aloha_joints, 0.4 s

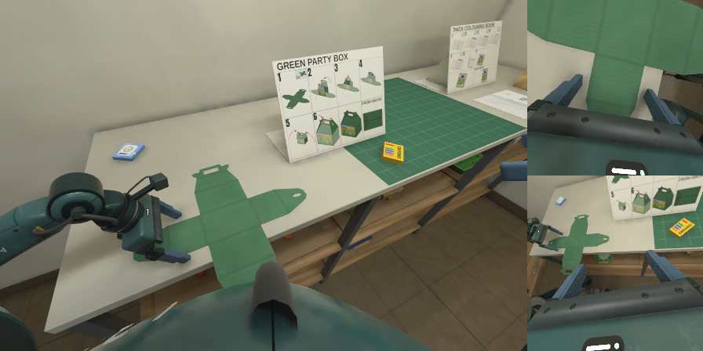R joints 18 57 44 134 -74 107 8, 316 -316 1144, 57 50 -65, 62 -78 -5, 106. L joints 10 65 -21 136 -108 74 -14, 337 204 875, 20 -41 -89, -90 -44 0, 110. Torso joints 370. Base. Head 2 45. Camera 111 3 1301, 71 2 -71, 3 -100 0
[0.166, 1.129, -0.364, 2.371, -1.891, 1.296, -0.238, 1.00, 0.313, 0.993, 0.763, 2.337, -1.287, 1.869, 0.143, 0.96, 0.370, 0.000, 0.000, 0.000, 0.032, 0.785]

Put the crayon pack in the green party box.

[0.257, 1.161, -0.294, 2.370, -1.779, 1.364, -0.194, 1.00, 0.174, 1.127, 0.503, 2.264, -1.645, 1.573, 0.229, 0.94, 0.370, 0.000, 0.000, 0.000, 0.032, 0.785]
